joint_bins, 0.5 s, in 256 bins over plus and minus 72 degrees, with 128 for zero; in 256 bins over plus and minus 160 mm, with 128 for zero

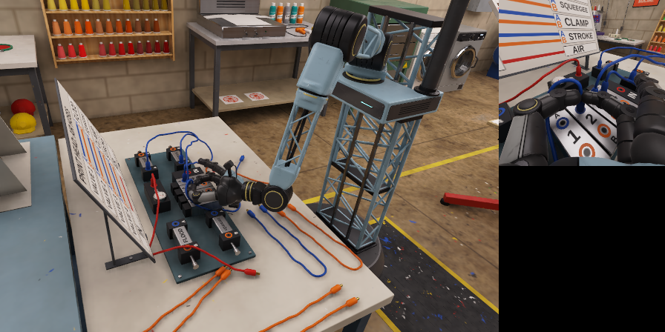R joints -31 70 -5 96 80 -73 77, 824 90 86, 67 -72 -17, -73 -68 0, 0, tips 0 -13 158, 30 99 175, 0 8 160, -30 117 164. Torso joints 639. Base. Camera 1156 931 746, -46 -71 -54, -87 49 8

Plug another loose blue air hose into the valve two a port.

125 124 130 132 132 125 127 55 128 100 138 128 148 115 128 165 146 128 138 120 129 128 128 128
